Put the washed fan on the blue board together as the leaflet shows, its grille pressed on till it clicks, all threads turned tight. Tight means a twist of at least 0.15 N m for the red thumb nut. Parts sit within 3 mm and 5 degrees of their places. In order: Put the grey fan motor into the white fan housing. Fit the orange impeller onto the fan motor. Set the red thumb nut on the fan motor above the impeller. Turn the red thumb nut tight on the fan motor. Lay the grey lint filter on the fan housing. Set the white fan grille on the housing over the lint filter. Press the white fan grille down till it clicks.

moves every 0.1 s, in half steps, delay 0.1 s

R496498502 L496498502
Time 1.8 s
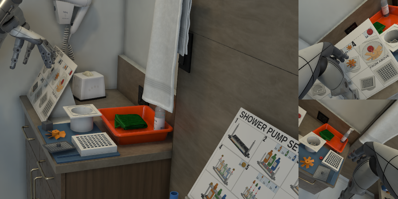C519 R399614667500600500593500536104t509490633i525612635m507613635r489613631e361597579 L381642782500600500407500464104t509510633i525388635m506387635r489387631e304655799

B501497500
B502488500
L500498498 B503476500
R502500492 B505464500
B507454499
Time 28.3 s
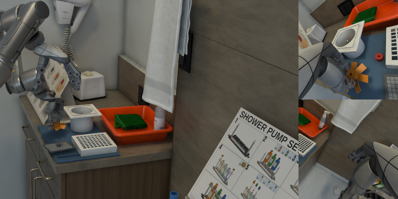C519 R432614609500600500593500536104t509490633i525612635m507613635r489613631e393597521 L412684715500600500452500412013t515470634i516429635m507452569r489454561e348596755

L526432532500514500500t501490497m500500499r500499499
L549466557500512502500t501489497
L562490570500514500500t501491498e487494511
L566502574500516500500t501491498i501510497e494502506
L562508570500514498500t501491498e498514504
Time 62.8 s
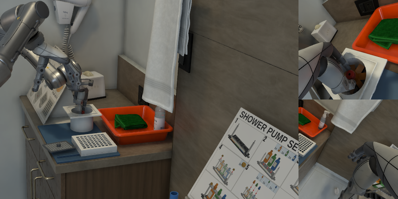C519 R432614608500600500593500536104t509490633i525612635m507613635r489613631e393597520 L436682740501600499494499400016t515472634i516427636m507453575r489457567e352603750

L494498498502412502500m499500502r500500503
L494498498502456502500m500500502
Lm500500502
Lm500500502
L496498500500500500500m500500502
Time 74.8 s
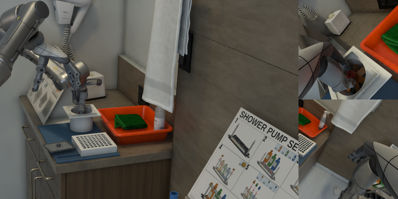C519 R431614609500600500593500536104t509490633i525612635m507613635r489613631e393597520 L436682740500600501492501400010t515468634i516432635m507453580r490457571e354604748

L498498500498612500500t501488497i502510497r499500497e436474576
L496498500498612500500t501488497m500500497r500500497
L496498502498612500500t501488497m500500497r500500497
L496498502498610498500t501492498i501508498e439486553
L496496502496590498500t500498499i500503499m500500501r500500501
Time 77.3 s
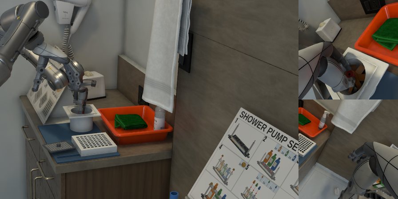C519 R431614608500600501593500536104t509490633i525612635m507613635r489613631e393597520 L436682740500600501482501402007t516466634i518432635m507453577r489457569e354605747

L496498502498614498500t502474490i502524491m500500497r500500497
L496498502498614498500t503474490m500500497r500500497
L496498502498610500500t502481494i502518494e441484551
L496498504498588500500t501494498i502507498m500500501r500500501
L498498502496560498500t500501500i502500500
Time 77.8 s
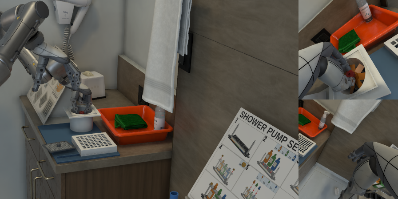C519 R431614609500600500593500536104t509490633i525612635m507613635r489613631e393597520 L435682740499600501407500463007t516466634i518431635m507453573r489457565e337599765

L498498502496512498500
L498498502498466498500t500501500i501500500e515508491
Re504504504 L498500500500426500500i500499500
L500500500500402500500t500501500
L500500500500390500500i500499500e566522440
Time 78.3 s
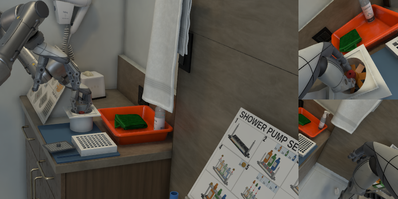C519 R431614609500600500593500536104t509490633i525612635m507613635r489613631e393597520 L435683740500600499417500445011t515468634i519429635m507453574r489457566e337599766

L500496500502388500500t500501500
L498496498502388502500
L498498498502388502500i500502499e575530406
L498498500502388502500
L498496498502394502500i500502500
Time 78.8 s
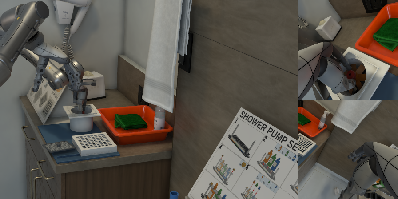C519 R432614608500600500593500536104t509490633i525612635m507613635r489613631e393597520 L436682740501600499504499400013t515470634i519430635m507453574r489457566e353605748

L496498498502432502500t500499499
hold
L494498502500496500500t500499500
L494498502
hold
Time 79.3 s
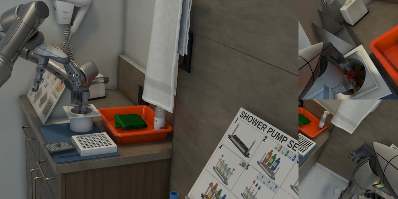C519 R431614609500600500593500536104t509490633i525612635m507613635r489613631e393597520 L435682740500600500543500410012t515470633i519431635m507453574r489457566e361610735

hold
L498498500500480500500t500501500i497498500m500500506r500500505
L496498500500464500500t500495499i498502499m500500505
L496500500500490500500t501485496i500513496m500500502r500499501
L496500500500534500500t502475492i503524492m500500496r500500497e491490526
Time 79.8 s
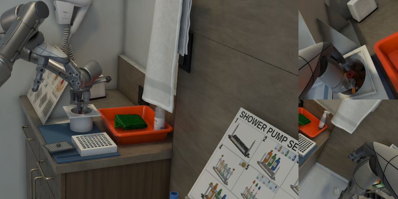C519 R432614608500600500593500536104t509490633i525612635m507613635r489613631e393597520 L436682740500600500556499417011t516468634i517430635m507453579r489457571e363611731

L496498502500574500500t502475491i503525491m500500496r500500497
L494498504500598500500t502475491i504525491m500500497r500500497e455470582
L494498502500608500500t502475491m500500497r500500497
L496498502498612500500t502475491m500500497e439470583
L496500502498614500500t502476491i502522491m500500497r500499497
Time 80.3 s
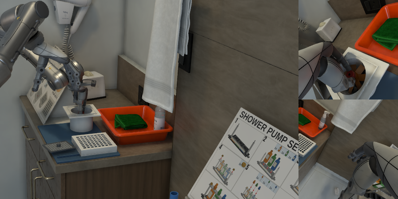C519 R431614608500600501593500536104t509490633i525612635m507613635r489613631e393597521 L436682740500600500482500402007t516466633i519432635m507453574r489456565e354605748

L496498502498614498500t502477492i502521492m500500497r500499497e430480574
L496498502498612498500t502479493i502520493m500500497
L496500502498608500500t501484495i502514495e445484551
L496498502498590498500t500495499i499505499m500500501r500500501
L496498502498560498500t500501500i499500500m500500502
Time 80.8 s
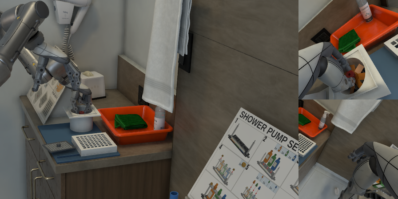C519 R431614609500600500593500536104t509490633i525612635m507613635r489613631e393597520 L435682739499600501407500463008t516466633i517431635m507453569r489455562e337599765

L498498502498512498500
L500500502498466500500t500501500i500500499
L498500502498426500500t500501500e538516474
L498498500500400500500t500502500i500498500
L500496500502390500500e570522438
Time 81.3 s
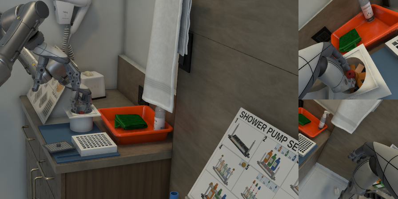C519 R432614609500600500593500536104t509490633i525612635m507613635r489613631e393597520 L435683740500600499416499445011t515469634i517429634m507453571r489455563e337599766

L500496498502388500500
L498498498502388500500m500500501r500500501e577526416
L498498500502386502500t500501500i500501500
L500496500502386502500t500502500i500499500m500499503r500501504
L496498498502394502500m500500502e564536395
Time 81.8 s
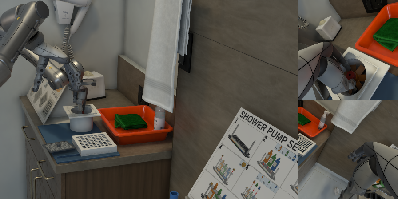C519 R432614608500600500593500536104t509490633i525612635m507613635r489613631e393597521 L436682740501600499504499400014t515471634i517428635m507453572r489455564e353605748

L494498498502434502500m500500505r500501504
L496496498502476500500m500500505r500500504
Lm500500505
Li499499500
L496498502500496500500i499500500m500500502r500500501
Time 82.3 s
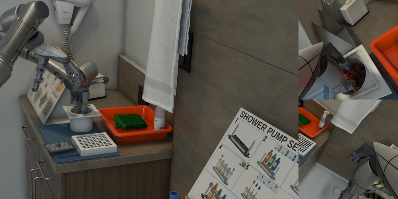C519 R431614609500600500593500536104t509490633i525612635m507613635r489613631e393597521 L435682740501600500543500410016t515472634i517427635m507453579r489456570e361610735

L498498500500478500500t500497500i499503500
L498498500500468500500
L496498500500494500500i500504500
L496498502500532500500t500500501i500501500
L494498504500562500500t500495499i501507498m500500499e473480555
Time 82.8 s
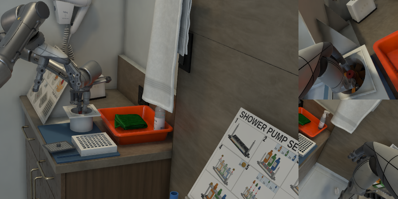C519 R432614608499600501593500536104t509490633i525612635m507613635r489613631e393597520 L436682739500600500550500414012t515469634i516428635m507453580r489456571e363611732

L494498502500578500500t501485496i503516495m500500497r500500497
L496498502500586500500t502475491i504525491m500500496
L498498500498584500500t502480494i503519494m500500498r500500498e458480562
L496498500498574500500t500494499i501506499m500500501r500500501
L496498500498554498500t500502500i500498500m500500502r500500503
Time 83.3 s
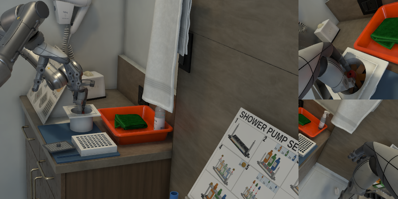C519 R432614608499600500593500536104t509490633i525612635m507613635r489613631e393597520 L435682740499600500481500402008t516467634i517432634m507453577r489456568e353605749

L498498500498510498500i500498500m500500502
L498498500500468500500t500503500e526506469
L500498500500436500500i500499500m500500501
L500498500500420500500
L498498500500414500500t500501500
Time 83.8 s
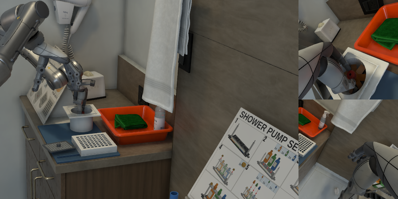C519 R432614608500600500593500536104t509490633i525612635m507613635r489613631e393597520 L435682740500600500497500400013t515470634i517429635m507453579r489456571e353605748

L496498500500418500500t500502500i500498500e549526419
L494498500502448500500
L496496500502480500500i500498501m499500501
hold
L496498502
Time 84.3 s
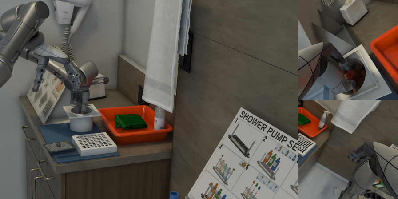C519 R432614608500600500593500536104t509490633i525612635m507613635r489613631e393597521 L435682740500600500543500410016t515472634i517427635m507453580r489456571e361609735

L496500502500498500500i500499500
L498502500500488500500
L498504500500478500500t500499501i499503500
L498502500500474500500t500497501i499505500
L496500500500476500500t501496501
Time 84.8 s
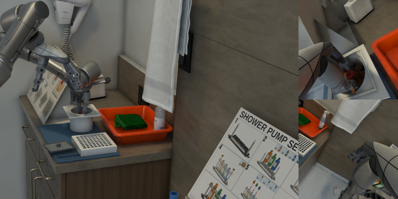C519 R432614608500600500593500536104t509490633i525612635m507613635r489613631e393597520 L436683739500600500554500416015t515471634i516428636m506453580r489456571e363611730

L496498502500484500500t500497499i500504499
L494498502t501492498i502509498m500500498r500500499
Lt500498500i500502500m501500500r500501500
Lt500496499i500504499
Lt501489497i501510497m500500498r500500498
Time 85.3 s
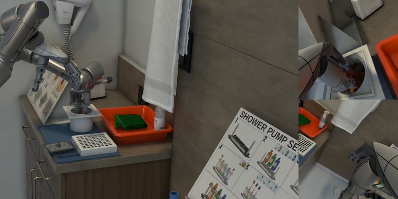C519 R432614609500600500593500536104t509490633i525612635m507613635r489613631e393597520 L436683740500600500560500420010t515469634i516431636m507453580r489457571e364612728

Lt502482494i503518494m500500496r500500497
Lt502480494i503519493r500500497
L496496500500502500500t502481494i503519493m500500497r500500497
L496496500500512500500t502481494m500500497r500500497
L496494502500522498500t502481494m500500497r500500497
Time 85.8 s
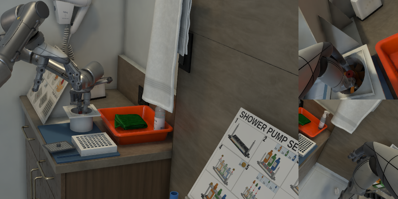C519 R432614608499600500593500536104t509490633i525612635m507613635r489613631e393597520 L436683739500600500557500418008t516467634i517432635m507453575r489457567e364612729

L496494502500536498500t502481494m500500497r500499497
L496496502500550500500t502481494m500500497r500499497
L496496502500568500500t502481494m500500497r500499497e471476556
L496496502498582500500t502481494m500500497
L496496500498576500500t502481494m500499497r500499498
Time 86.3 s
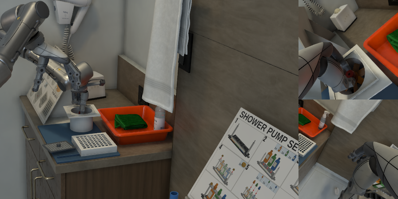C519 R432614608499600501593500536104t509490633i525612635m507613635r489613631e393597520 L436683740500600501516501401008t516467634i517432635m507453571r489456562e359608740

L496496500498558500500t501481494
L496498500498534500500t501481494r500498499
L496498502500512498500t501481494
L498496502t501481494r500499499
Lt501481494
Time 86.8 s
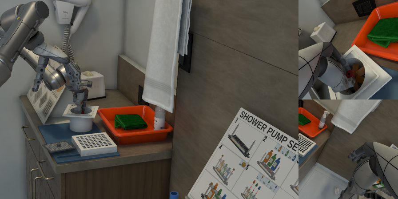C519 R432614608500600500593500536104t509490633i525612635m507613635r489613631e393597520 L435683740500600500480500402009t516467634i517432635m507452568r489454561e352605750

Lt501481494
Lt501481494
Lt501481494
Lt501481494
L496496502t501481494
Lt501481494
Lt501481494
Lt501481494
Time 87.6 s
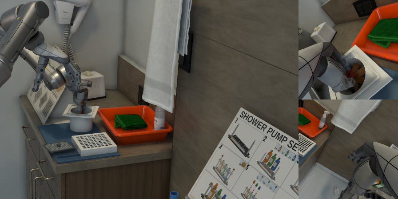C519 R432614608500600500593500536104t509490633i525612635m507613635r489613631e393597520 L435683740500600500480500402009t516467634i517432635m507452568r489454560e352605751

L498498500500498500500t503470488i505528488r500500501
L496498500500496500500t505460481i508538480e509500490
L496500500500496500500t502479493i503520493e504498492
Lt500501500i499500500r500500499
L498496502500502500500t500502500i499499500r500500499
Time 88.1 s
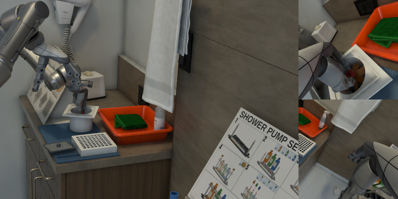C519 R432614608500600500593500536104t509490633i525612635m507613635r489613631e393597520 L435683739500600500483500402008t516466634i517432635m507452568r489454561e352605750

L496496502500504500500
L496496502500504500500t500498500i499502500
L496498500t500498500i500502500m499501512r500503511
Lt501491498i502508498m499501510r500503510
Lt501485496i502515495m500500505r500501505
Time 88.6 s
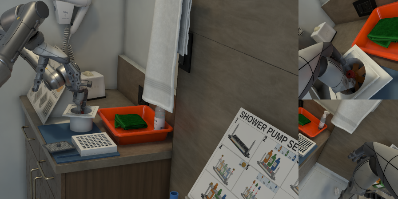C519 R432614608500600500593500536104t509490633i525612635m507613635r489613631e393597520 L435683740500600500480500402010t515468634i516430636m507453574r489456565e352604751

Lt502474491i504526490m500500497r500499498
Lt505462483i507537482r500500497
L498500502t505460481i508538480m500500497r500500497
L498502502t505459480i508539479m500500497r500499497
L496506500498504500500t505460480m500500497r500499497
L496508500498508500500t505461481i508538480m500500497r500499497
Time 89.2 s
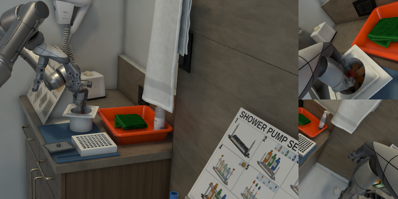C519 R432614608500600500593500536104t509490633i525612635m507613635r489613631e393597520 L435683740500600500480500402007t516466634i517433635m507453573r489456564e352604750

L498510502500514500500t504464483i507536482m500499497r500499497
L498510502500522500500t504466485i507535483
L496508502500526500500t503467485i506534484m500499498r500499499
L496510502498526500500t503468486i506533485m500499499
L496510502498526500500t503468487i506532486
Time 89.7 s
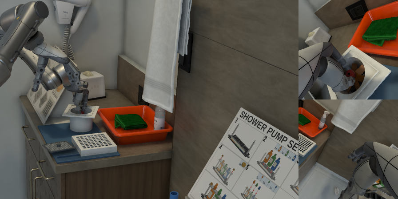C519 R431614608500600500593500536104t509490633i525612635m507613635r489613631e393597521 L435683739500600501466501406007t516466634i517432635m507452569r489454561e349604753

L496508502500526500500t503469487
L496510502500526500500t503469487e489494511
L496510502498528502500t503469487i506531486e487496513
L496508502498528502500t503470488e485504515
L496510502500526500500t503470488i506530487e485502513
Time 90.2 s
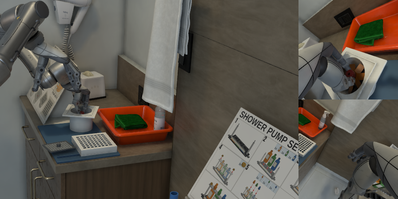C519 R431614608500600501593500536104t509490633i525612635m507613635r489613631e393597520 L435683739500600500445500417008t516466633i516432635m507451568r489454561e345602758

L496510502500526500500t503470488e485502513
L496510502498528500500t503470488e487502513
L496508502498528500500t503470488e483504515
L496508502498528500500t502469488i506532486
L496510502500528502500t502469487
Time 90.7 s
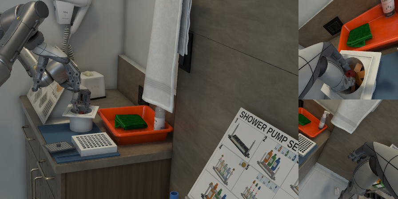C519 R431614608500600501593500536104t509490633i525612635m507613635r489613631e393597521 L435683739501600500427501432008t516466634i516432635m507451568r489454561e341601762

L496510502500528502500t502469487
L496508502498526500500t502469487
L496508502498526500500t502469487i506532485
L496510502500528500500t502468487i506533485
L496510502500528500500t502468487
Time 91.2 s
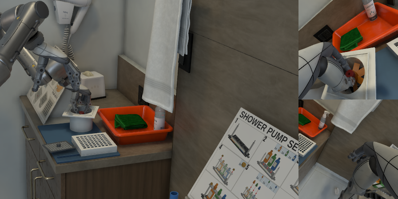C519 R431614608500600500593500536104t509490633i525612635m507613635r489613631e393597520 L435683739500600500413500451008t516466634i516432635m507451568r489454561e337600765

L496508502500528500500t503467486e494494506
L496510502498528502500t502468486e496492504
L498508502498522502500t502468487
L496508502500512500500t502468487
L496508502500506500500t502467486
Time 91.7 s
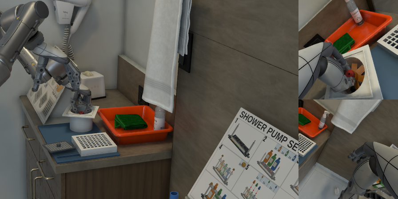C519 R431614608500600500593500536104t509490633i525612635m507613635r489613631e393597521 L435683739500600500404500471008t516466634i517432635m507451568r489454561e335598767

Lt502468487
Lt502468487
L496508502500498500500t501472489i505529487
L496504502500488500500t501475490i505527489
L496500500500484502500t501477492i504525491
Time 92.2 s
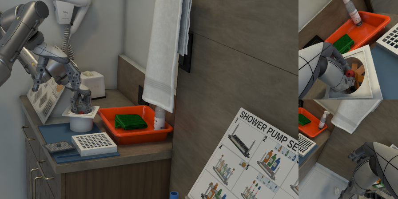C519 R431614608500600500593500536104t509490633i525612635m507613635r489613631e393597521 L435683740501600500404501472008t516466634i517432635m507451568r489454561e335598767

L496494500500488502500t501478493i502523491
L498492496500488500500t501479493i498522491
L500494496500480500500t501480493i501522492
L502494494500476500500t501480493i501521492
L502496494500474500500t501480493
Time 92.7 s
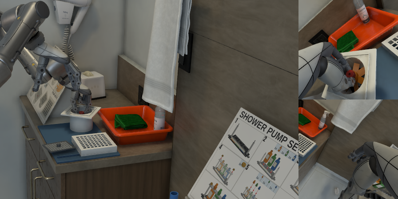C519 R432614609500600500593500536104t509490633i525612635m507613635r489613631e393597520 L436683739500600500410500457009t516466634i517432635m507451568r489454561e336599766

L504498492500474500500t501480494i502520493
L504498492500474500500t501480494
L504496492500474500500t501480493e529502476
L504496494502474500500t501480493i503519493
L502496494502474500500t501480493
